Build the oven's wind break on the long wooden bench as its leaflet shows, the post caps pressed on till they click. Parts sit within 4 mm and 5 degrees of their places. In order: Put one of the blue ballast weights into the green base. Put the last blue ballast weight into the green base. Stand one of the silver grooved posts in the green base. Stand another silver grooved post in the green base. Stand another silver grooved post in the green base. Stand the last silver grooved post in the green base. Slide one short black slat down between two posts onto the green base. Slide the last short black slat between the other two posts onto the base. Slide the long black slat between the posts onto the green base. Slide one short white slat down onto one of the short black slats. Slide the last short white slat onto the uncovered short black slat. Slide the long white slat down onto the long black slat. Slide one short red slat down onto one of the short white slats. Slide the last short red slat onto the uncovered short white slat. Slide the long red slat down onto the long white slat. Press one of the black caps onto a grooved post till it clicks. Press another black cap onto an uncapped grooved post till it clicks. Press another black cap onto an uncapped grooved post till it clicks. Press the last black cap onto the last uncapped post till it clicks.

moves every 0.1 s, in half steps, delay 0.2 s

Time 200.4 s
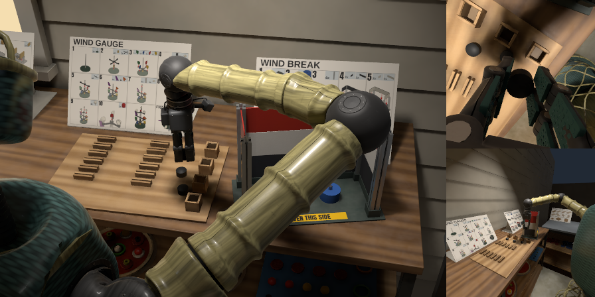C537 R470710530500600499505499400029e556638447

R564414510e515484461
R564416510
R568414512
R574424513
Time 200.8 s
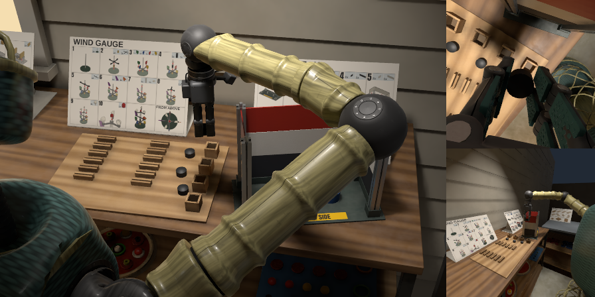C537 R486689533500600499505499400029e560634438

R584434514
R592450516
R599464516
R602478516
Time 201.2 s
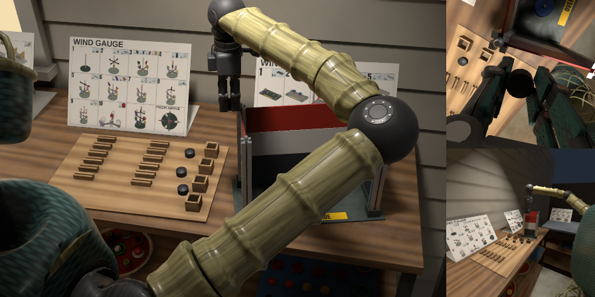C537 R505675536500600499505499400029e562632432

R605488517
R606492518
R608492517e514520488
R608490517
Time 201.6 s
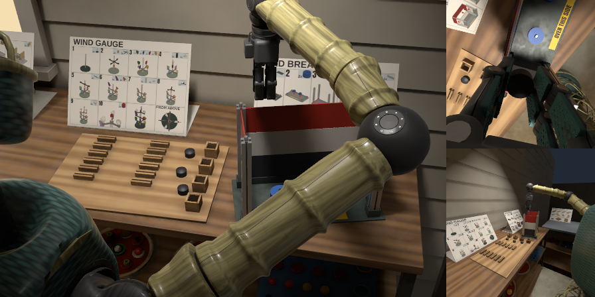C537 R527673539499600499505499400029e565634427

R608492517
R606492518
R606492518
R607492520
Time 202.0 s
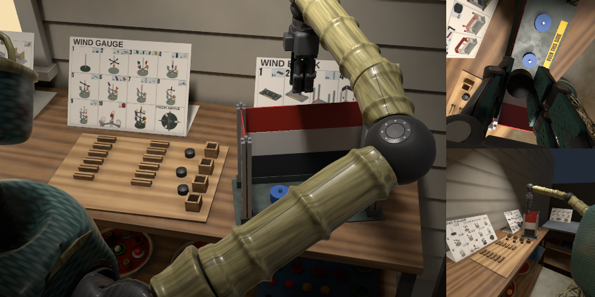C537 R548671543499600499505499400029e567637426

R606492518
R606490518
R603490518
R596496518
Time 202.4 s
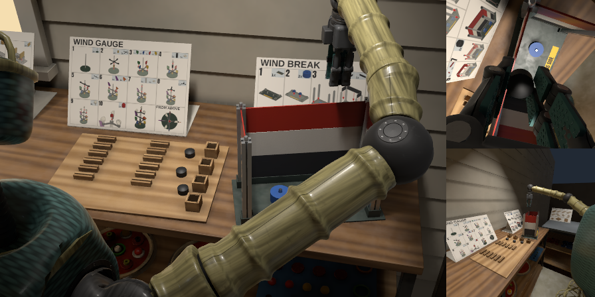C537 R571669546499600499505499400029e566639429

R583502517
R553512511
R521520506
R502516503
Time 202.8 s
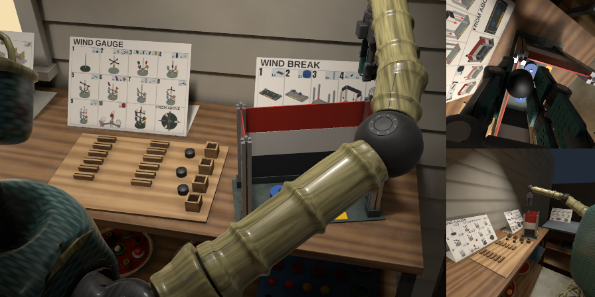C537 R589669549499600499505499400029e565640435

hold
hold
hold
hold
hold
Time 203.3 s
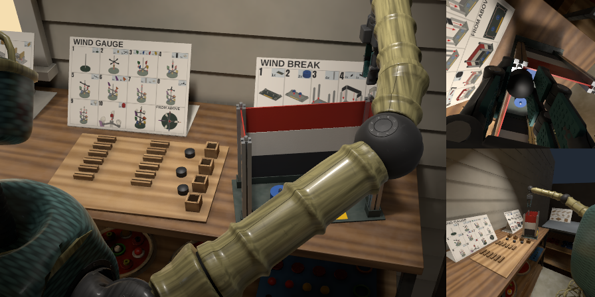C537 R589671549500600499505499400029e565641435

hold
R496500501
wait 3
R500510500
R497526499
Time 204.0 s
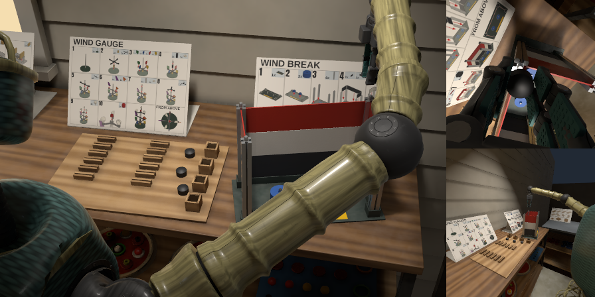C537 R589672549500600499505499400029e565641435

R497540499
R500544500
R500534500
R499522498
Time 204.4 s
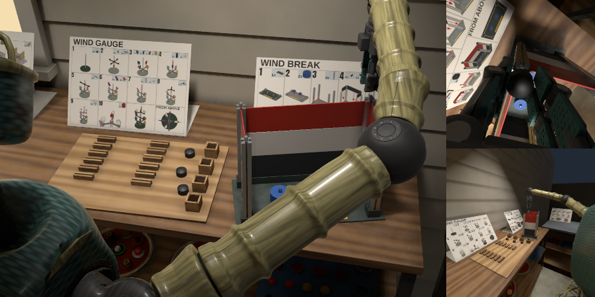C537 R589680549500600499505499400029e567644433

R497516499
R498514501
R498508501
hold
